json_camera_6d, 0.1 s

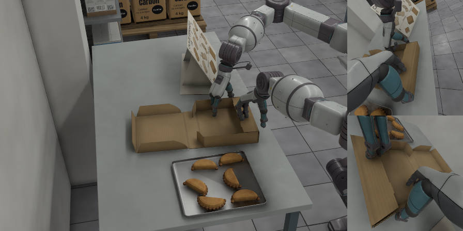R 225 -46 1988, 19 70 69, -69 59 -41, 67, tips 21 -1 153, 21 117 155, 9 54 93. L 335 15 1809, 14 84 52, 62 33 -71, 80, tips 21 -8 153, 30 -107 155, 6 -108 155. Base. Camera 1195, -5 -80 -60
{"right": {"position": [0.225, -0.046, 1.988], "rotation": [0.699, 0.403, -0.591, -0.691, 0.594, -0.411], "gripper": 0.067, "thumb": [0.021, -0.001, 0.153], "index": [0.021, 0.117, 0.155], "middle": [0.009, 0.054, 0.093]}, "left": {"position": [0.335, 0.015, 1.809], "rotation": [0.769, -0.428, 0.475, 0.623, 0.335, -0.707], "gripper": 0.080, "thumb": [0.021, -0.008, 0.153], "index": [0.030, -0.107, 0.155], "middle": [0.006, -0.108, 0.155]}, "base": [0.000, 0.000, 0.000]}

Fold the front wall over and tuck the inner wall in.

{"right": {"position": [0.226, -0.036, 1.995], "rotation": [0.701, 0.397, -0.592, -0.679, 0.626, -0.385], "gripper": 0.072, "thumb": [0.021, -0.001, 0.153], "index": [0.023, 0.127, 0.153], "middle": [0.009, 0.054, 0.093]}, "left": {"position": [0.337, 0.018, 1.818], "rotation": [0.654, -0.489, 0.577, 0.741, 0.261, -0.619], "gripper": 0.085, "thumb": [0.021, -0.007, 0.153], "index": [0.030, -0.115, 0.154], "middle": [0.005, -0.110, 0.155]}, "base": [0.000, 0.000, 0.000]}
